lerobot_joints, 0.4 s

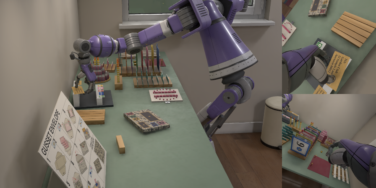R joints 134 97 -95 129 104 -57 -4, 394 -279 282, 2 14 -99, 81 58 10, 0, tips 33 78 94, 29 110 121, 5 40 64, -10 38 59. L joints 86 17 71 64 -54 -102 129, 439 596 82, 49 20 -85, 79 31 53, 38, tips 15 -20 124, 24 -73 125, 6 -73 126, -10 -40 66. Torso joints 414. Base. Camera -805 1774 730, 55 -75 -37, -81 -59 -1
{"right_j1.pos": 133.9, "right_j2.pos": 97.3, "right_j3.pos": -95.2, "right_j4.pos": 128.9, "right_j5.pos": 103.8, "right_j6.pos": -57.4, "right_j7.pos": -3.6, "right_grip.pos": 0, "right_thumb_x.pos": 33.0, "right_thumb_y.pos": 78.4, "right_thumb_z.pos": 94.2, "right_index_x.pos": 28.6, "right_index_y.pos": 109.9, "right_index_z.pos": 121.2, "right_middle_x.pos": 5.2, "right_middle_y.pos": 39.7, "right_middle_z.pos": 64.3, "right_ring_x.pos": -9.7, "right_ring_y.pos": 38.0, "right_ring_z.pos": 59.0, "left_j1.pos": 86.4, "left_j2.pos": 16.9, "left_j3.pos": 70.9, "left_j4.pos": 63.9, "left_j5.pos": -54.2, "left_j6.pos": -102.4, "left_j7.pos": 128.7, "left_grip.pos": 39, "left_thumb_x.pos": 14.7, "left_thumb_y.pos": -20.4, "left_thumb_z.pos": 124.1, "left_index_x.pos": 24.0, "left_index_y.pos": -73.0, "left_index_z.pos": 125.1, "left_middle_x.pos": 6.2, "left_middle_y.pos": -73.3, "left_middle_z.pos": 125.5, "left_ring_x.pos": -9.9, "left_ring_y.pos": -40.1, "left_ring_z.pos": 66.0, "t1.pos": 414.0, "forward.pos": 0.0, "left.pos": 0.0, "turn_left.pos": 0.0}

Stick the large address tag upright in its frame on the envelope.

{"right_j1.pos": 133.9, "right_j2.pos": 97.3, "right_j3.pos": -95.2, "right_j4.pos": 128.9, "right_j5.pos": 103.8, "right_j6.pos": -57.4, "right_j7.pos": -3.6, "right_grip.pos": 0, "right_thumb_x.pos": 33.0, "right_thumb_y.pos": 78.4, "right_thumb_z.pos": 95.0, "right_index_x.pos": 28.6, "right_index_y.pos": 110.6, "right_index_z.pos": 121.0, "right_middle_x.pos": 5.2, "right_middle_y.pos": 39.7, "right_middle_z.pos": 64.2, "right_ring_x.pos": -9.7, "right_ring_y.pos": 38.0, "right_ring_z.pos": 59.1, "left_j1.pos": 86.0, "left_j2.pos": 15.7, "left_j3.pos": 71.6, "left_j4.pos": 66.4, "left_j5.pos": -53.7, "left_j6.pos": -101.4, "left_j7.pos": 130.0, "left_grip.pos": 29, "left_thumb_x.pos": 14.7, "left_thumb_y.pos": -27.4, "left_thumb_z.pos": 124.1, "left_index_x.pos": 24.0, "left_index_y.pos": -66.2, "left_index_z.pos": 125.0, "left_middle_x.pos": 6.2, "left_middle_y.pos": -64.8, "left_middle_z.pos": 124.5, "left_ring_x.pos": -9.9, "left_ring_y.pos": -40.3, "left_ring_z.pos": 65.6, "t1.pos": 414.0, "forward.pos": -0.2, "left.pos": 0.0, "turn_left.pos": 0.0}
